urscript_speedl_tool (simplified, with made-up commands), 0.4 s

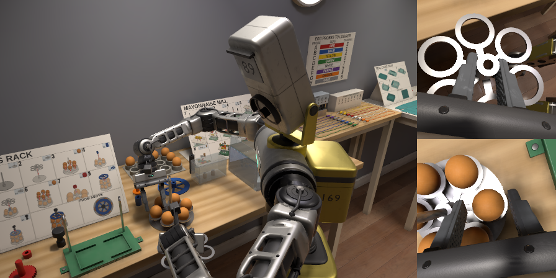R -184 670 920, 20 88 -42, -90 0 -44, 51. L -62 630 684, 2 70 72, 100 0 -3, 23. Base. Camera 1617, 0 41 91, 100 0 0

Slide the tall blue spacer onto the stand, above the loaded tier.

right: speedl(in_tool([0.000, -0.001, -0.126, -0.29, 0.09, 0.45]), a=5)
right: rq_move(136)
left: speedl(in_tool([0.000, 0.000, 0.000, 0.00, 0.00, 0.00]), a=5)
left: rq_move(255)
set_base([0.000, 0.000, 0.000])
